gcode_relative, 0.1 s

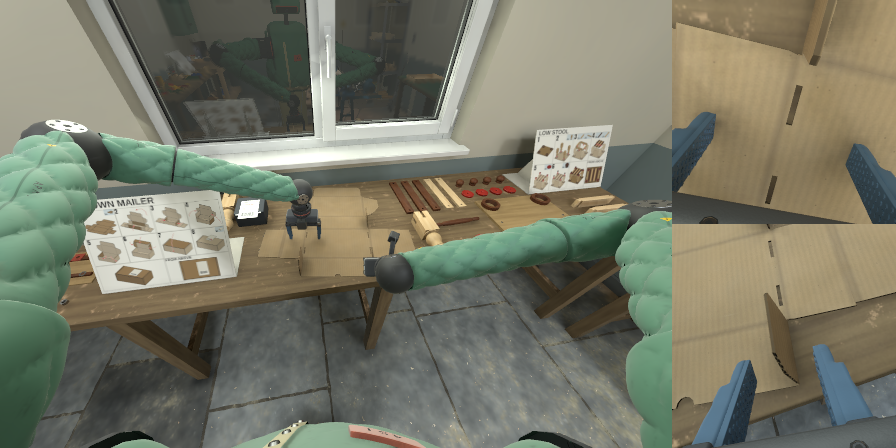R 583 -133 90, 69 0 -72, 1 -100 0, 44. L 760 122 26, 0 1 -100, 1 -100 -1, 100. Base. Head 0 43. Camera 148 -1 671, 73 0 -69, 0 -100 0

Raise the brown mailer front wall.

T1 G91 G1 X6.9 Y-0.5 Z-7.0
T2 G91 G1 X0.0 Y-0.3 Z-4.4 A0.0 B0.0 C0.0 S99.2
